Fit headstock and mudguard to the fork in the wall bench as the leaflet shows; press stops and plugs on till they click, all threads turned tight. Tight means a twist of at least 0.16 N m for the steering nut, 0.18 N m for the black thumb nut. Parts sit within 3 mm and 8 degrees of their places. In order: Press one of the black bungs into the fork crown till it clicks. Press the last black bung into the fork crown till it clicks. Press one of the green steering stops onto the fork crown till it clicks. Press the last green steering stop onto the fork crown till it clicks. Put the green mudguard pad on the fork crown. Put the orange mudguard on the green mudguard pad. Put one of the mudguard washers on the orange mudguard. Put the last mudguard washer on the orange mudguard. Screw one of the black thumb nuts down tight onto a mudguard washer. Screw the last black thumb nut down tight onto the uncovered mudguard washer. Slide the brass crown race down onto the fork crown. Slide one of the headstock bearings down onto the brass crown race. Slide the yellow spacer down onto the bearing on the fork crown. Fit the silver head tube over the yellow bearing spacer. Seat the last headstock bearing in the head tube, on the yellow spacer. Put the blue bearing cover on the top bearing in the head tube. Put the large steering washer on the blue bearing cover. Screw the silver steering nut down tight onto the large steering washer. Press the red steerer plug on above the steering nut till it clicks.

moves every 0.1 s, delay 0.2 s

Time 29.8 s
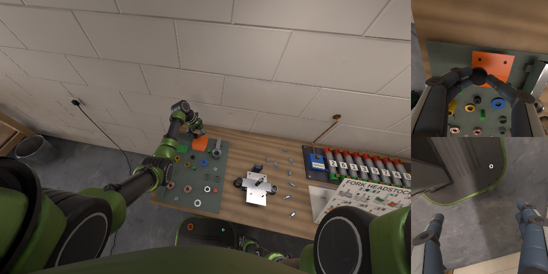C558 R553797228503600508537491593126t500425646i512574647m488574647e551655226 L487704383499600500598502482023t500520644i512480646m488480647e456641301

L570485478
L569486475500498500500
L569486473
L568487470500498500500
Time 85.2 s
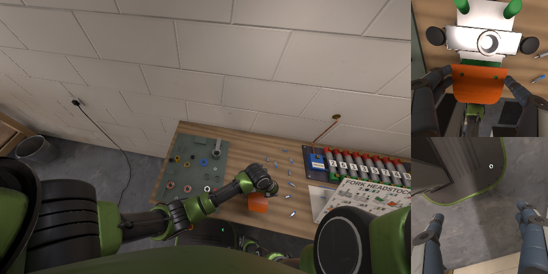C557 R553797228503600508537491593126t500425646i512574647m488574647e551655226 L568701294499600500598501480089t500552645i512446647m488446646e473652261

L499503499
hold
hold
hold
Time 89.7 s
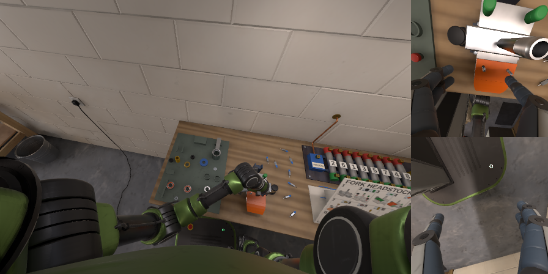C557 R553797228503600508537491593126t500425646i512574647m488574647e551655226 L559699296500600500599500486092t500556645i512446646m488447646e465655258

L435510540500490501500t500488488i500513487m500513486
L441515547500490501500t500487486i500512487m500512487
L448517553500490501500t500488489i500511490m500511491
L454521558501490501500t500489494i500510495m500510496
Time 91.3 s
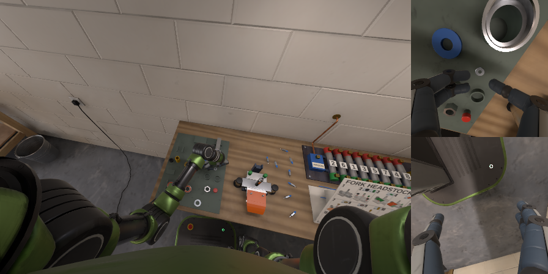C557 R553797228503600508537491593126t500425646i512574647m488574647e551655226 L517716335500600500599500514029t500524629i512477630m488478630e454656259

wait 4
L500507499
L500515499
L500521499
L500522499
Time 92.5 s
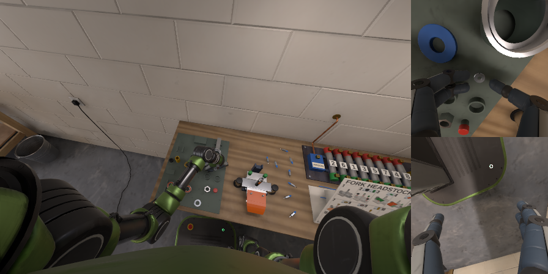C557 R553797228503600508537491593126t500425646i512574647m488574647e551655226 L517724335500600500599500514030t500524630i512477630m488477630e454656260

L499502499500500501500
hold
hold
Lt500501501
Lt500497501i500504500m500504500
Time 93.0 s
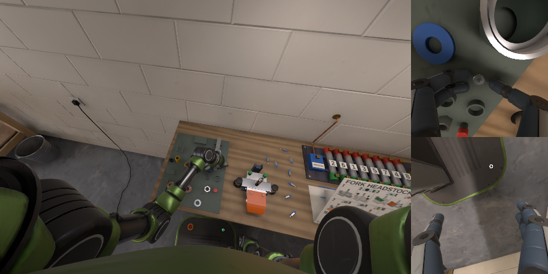C557 R553797229503600508537491593126t500425646i512574647m488574647e551655226 L517725335501600500599499515029t500524629i512477630m488477630e455656260

Lt500496500i500505500
Lm500505500
Lt500496500i500505500m500505500
Lt500496501i500505500m500505500
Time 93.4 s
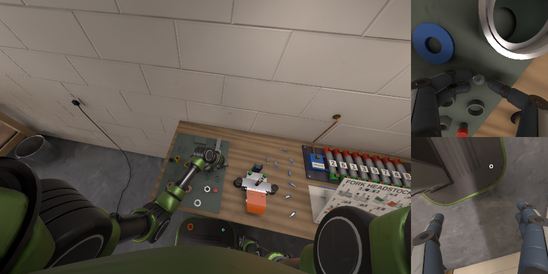C557 R553797229503600508537491593126t500425646i512574647m488574647e551655226 L517725335500600500599500514025t500522629i512480630m488479630e455656260

Lt500496501i500505500m500505500
Lt500496501i500505500m500505500
Lt500496500i500505500m500505500
Lt500496500i500505500m500505500
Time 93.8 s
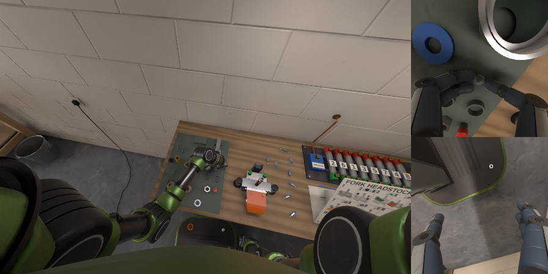C557 R553797229503600508537491593126t500425646i512574647m488574647e551655226 L517725335500600500599500514014t500517629i512486630m488486630e455656260

Lt500496501i500505500m500505500
Lt500496501i500505500m500505500
Lt500501501i500501500m500501500
Lt500499498i500502498m500502498
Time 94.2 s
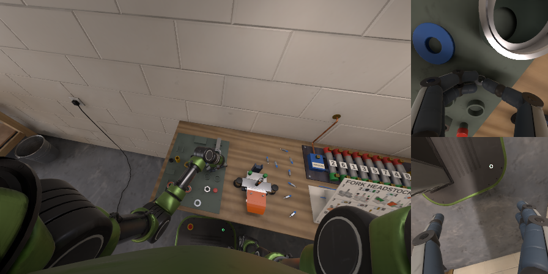C557 R553797228503600508537491593126t500425646i512574647m488574647e551655226 L517725335500600500599500514006t500513629i512490631m488490631e455656260

Lt500496497i500504497m500503497
L499501499t500495497i500504497m500504497
L499496499
L499491498
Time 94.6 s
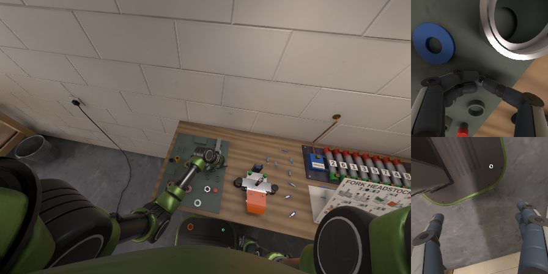C557 R554797229503600508537491593126t500425646i512574647m488574647e551655226 L517725335500600500599500514006t500513628i512490631m488490631e455656260

L500486496500501500500
L503484491500502500500
L507481483500503499500
L513479473500505499500
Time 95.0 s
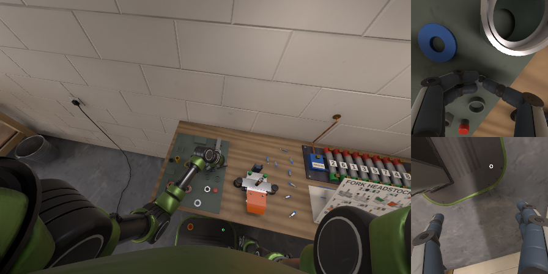C557 R553797228503600508537491593126t500425646i512574647m488574647e551655226 L517722335500600500599500514006t500513629i512490631m488490630e455656259

L520476462500507499500
L527475453500509499500
L533475448500510499500
L539475447499510498500
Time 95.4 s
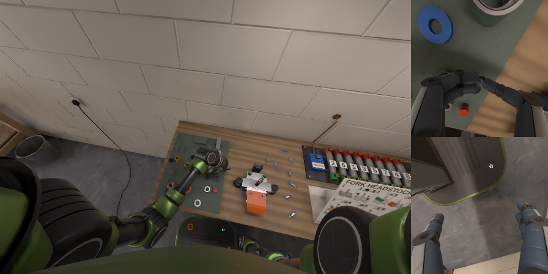C557 R553797228503600508537491593126t500425646i512574647m488574647e551655226 L521716327501600500600499509006t500513629i512490631m488490630e453656256

L544476449499510498500
L548477452499510498500
L552479457499511498500
L556481461499511498500
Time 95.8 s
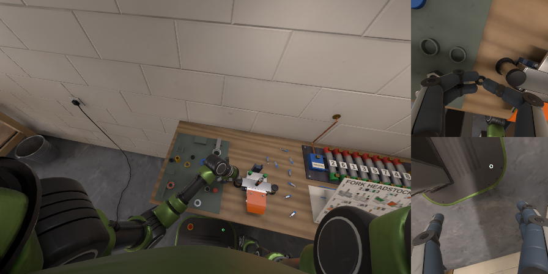C557 R554797229503600508537491593126t500425646i512574647m488574647e551655226 L533709311502600500600498498006t500513629i512490631m488490630e451657253

L560483466499511498500
L563485471500510498500
L566487476500510498500
L566491481500510498500
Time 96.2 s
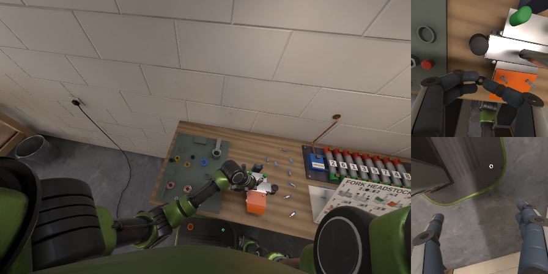C557 R553797228503600508537491593126t500425646i512574647m488574647e551655226 L548704301503600499599497488006t500513629i512490631m488490630e457656255

L559497486499509498500
L548504491499508498500
L531510495
L516512498
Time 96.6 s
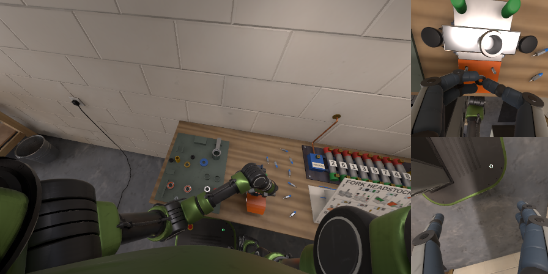C557 R553797228503600508537491593126t500425646i512574647m488574647e551655226 L568701294504600499597496478006t500513629i512490631m488490630e471653261

L505511499
L500507499
L499504499
hold
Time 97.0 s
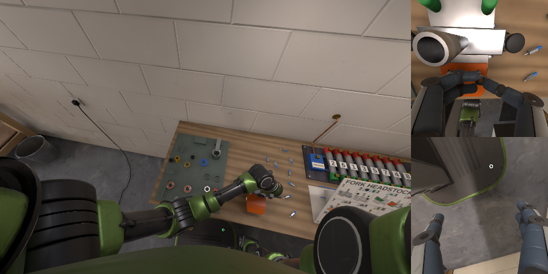C557 R553797228503600508537491593126t500425646i512574647m488574647e551655226 L576704293505600498596495474006t500513629i512490630m488490630e477651263

hold
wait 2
Li500503498m500503499
hold
L498500500
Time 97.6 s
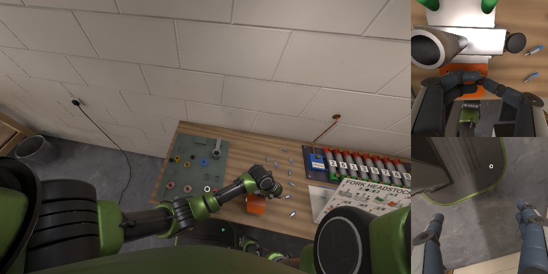C557 R553797228503600508537491593126t500425646i512574647m488574647e551655226 L576705293506600498596494474006t500513629i512490630m488490630e477651263

hold
hold
hold
L498501500500501500500
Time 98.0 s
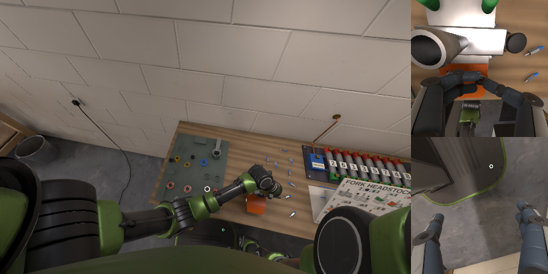C557 R553797228503600508537491593126t500425646i512574647m488574647e551655226 L576705293506600498596494474006t500513629i512490631m488490631e477651263

L498504500
L498506500
L498506500
L499504499
L499502499
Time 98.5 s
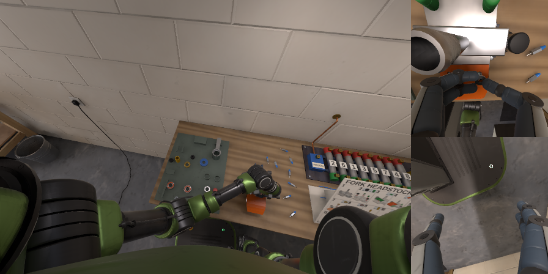C557 R553797228503600508537491593126t500425646i512574647m488574647e551655226 L575706293505600498596494473006t500513629i512490631m488490631e477651263

hold
hold
Li500503499m500503498
hold
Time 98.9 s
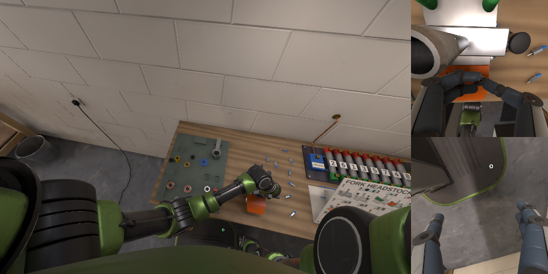C557 R553797229503600508537491593126t500425646i512574647m488574647e551655226 L575707294506600498596494473004t500512628i512491629m488491630e477651263

hold
L499501501
L500501502500500499500
L499501502
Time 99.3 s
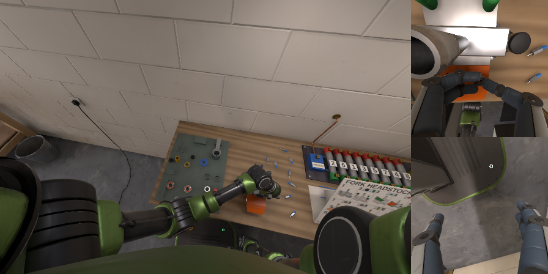C557 R553797229503600508537491593126t500425646i512574647m488574647e551655226 L575707293506600498596494473004t500513628i512492629m488491629e477651263

L498501501
L498501499
L498501498
L499501498
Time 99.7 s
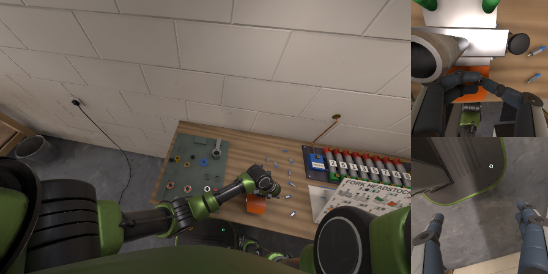C557 R553797229503600508537491593126t500425646i512574647m488574647e551655226 L575707294506600498596493473004t500513628i512492629m488492629e477651263

L500501498t500495497i500502500m500502500
hold
L500501499
hold
L498500500
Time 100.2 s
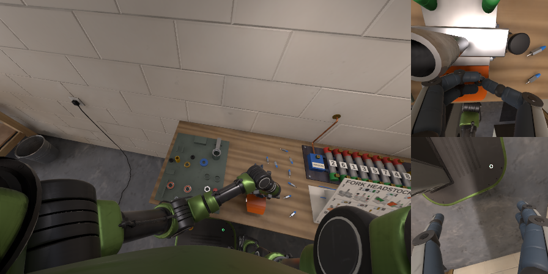C557 R553797228503600508537491593126t500425646i512574647m488574647e551655226 L576707294506600498596493473004t500513628i512492630m488491629e477651263

hold
hold
hold
L498507500
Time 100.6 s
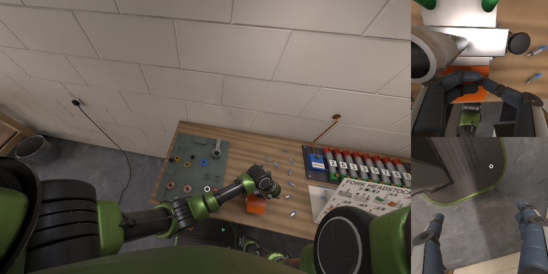C557 R553797228503600508537491593126t500425646i512574647m488574647e551655226 L576708294506600498596493473004t500513628i512492630m488491630e477651263

L498513500
L498515500
L498512500
hold
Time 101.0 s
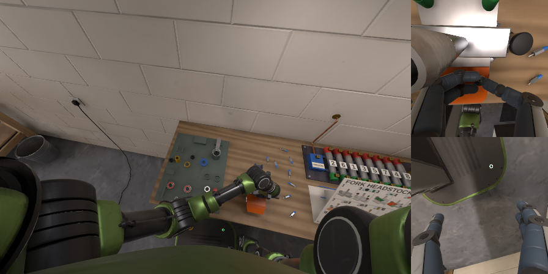C557 R553797229503600508537491593126t500425646i512574647m488574647e551655226 L576710294506600498596493473004t500513628i512492630m488491630e477651263

hold
hold
hold
L498499500t500496498i500502499m500501500
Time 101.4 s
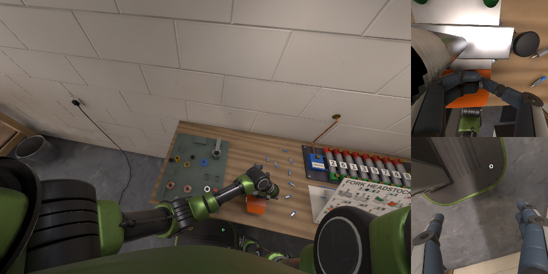C557 R553797229503600508537491593126t500425646i512574647m488574647e551655226 L576712294506600498596493473004t500513628i512492630m488491630e477651263

L498498500t500499499i500501500
L498496500t500501500i500499500m500499500
L497493500t500502500i500498500m500498500
L493484500t500504500i500496500m500496500
L485477500t500504500i500495500m500495500
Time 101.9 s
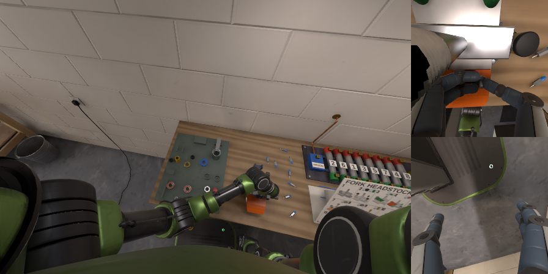C557 R553797229503600508537491593126t500425646i512574647m488574647e551655226 L575712294506600498596493473005t500513629i512492630m488491630e477651263

L467474499501500501500t500511500i500487500m500488500
L448476499t500512500
L434482498t500506500m500491500
L426488498t500501500
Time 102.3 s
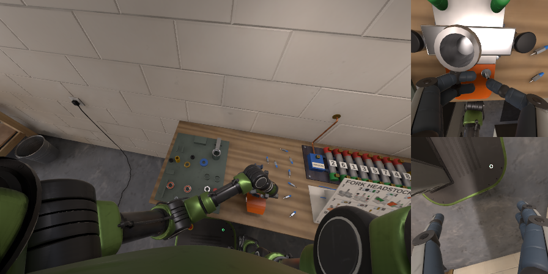C557 R553797228503600508537491593126t500425646i512574647m488574647e551655226 L570705294506600498596494473021t500521629i512484630m488484630e474652262

L424493499500501501500
L423497499500501502500t500498500
L423500499
L423502498
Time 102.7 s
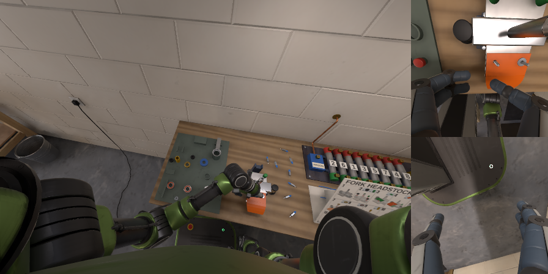C557 R553797228503600508537491593126t500425646i512574647m488574647e551655226 L549702294506600499596494472031t500525629i512478630m488477630e458656255

L423504498501500502500
L423505498
L423507498501500502500
L423508498
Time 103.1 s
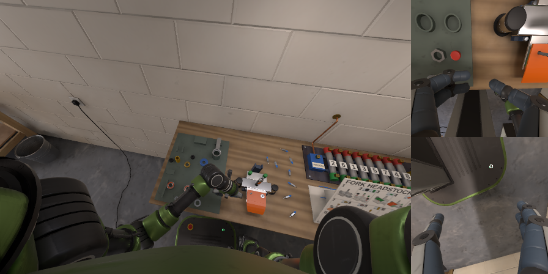C557 R553797228503600508537491593126t500425646i512574647m488574647e551655226 L525702293504600499596495472030t500524629i512478630m488477630e442656245

L424509498500501502500
L425510499
L425512499501501502500
L425513499501500502500
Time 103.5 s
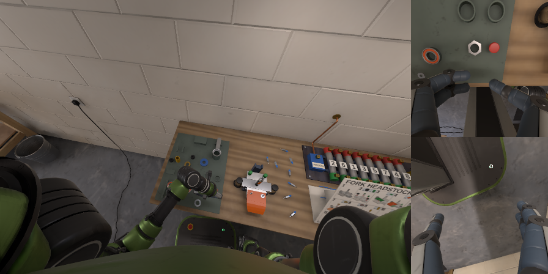C557 R554797229503600508537491593126t500425646i512574647m488574647e552655226 L502705293503600500596497472030t500524629i512478630m488477630e434654230

L425516499501500503500
L428518499
L438521499
L451522499
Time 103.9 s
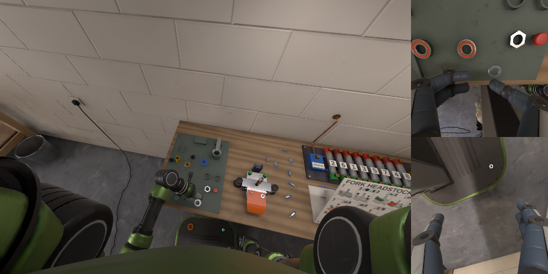C557 R554797229503600508537491593126t500425646i512574647m488574647e552655226 L479709293502600500596498471030t500524629i512478630m488477630e438650216

L469521499
L483518500
L493513501
L497509501
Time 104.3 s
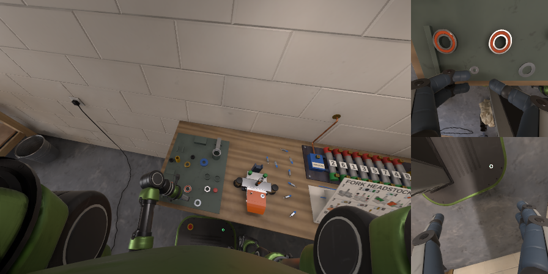C557 R554797229503600508537491593126t500425646i512574647m488574647e551655226 L465714293501600500596499471030t500524629i512478630m488477630e449649212

hold
L500502500
hold
hold
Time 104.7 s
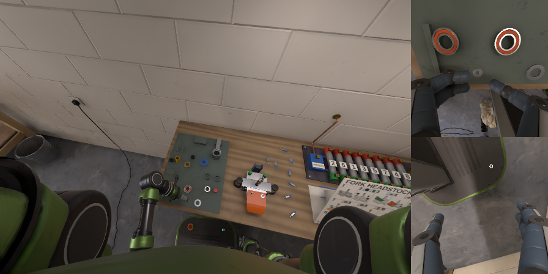C557 R554797229503600508537491593126t500425646i512574647m488574647e552655226 L463718293501600500596500471030t500524629i512478630m488477630e450649213

hold
hold
L501501500
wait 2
L501500500
hold
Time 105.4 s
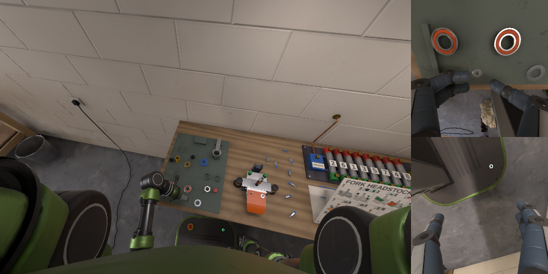C557 R554797229503600508537491593126t500425646i512574647m488574647e552655226 L463718293500600500596500471030t500524629i512478630m488477630e450649213

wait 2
L497501500
L495503500500500501500
L495509500
L497514500
L499516500
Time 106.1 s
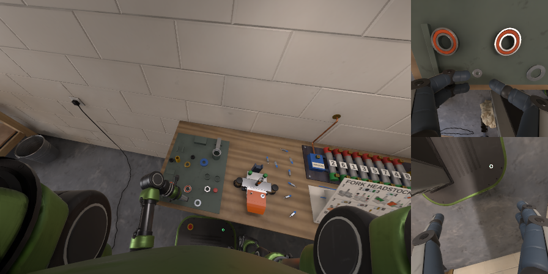C557 R554797229503600508537491593126t500425646i512574647m488574647e552655226 L463718293500600500596500471030t500524629i512478630m488477630e450649213

L500516500
L500513500
L500510500
L500506500
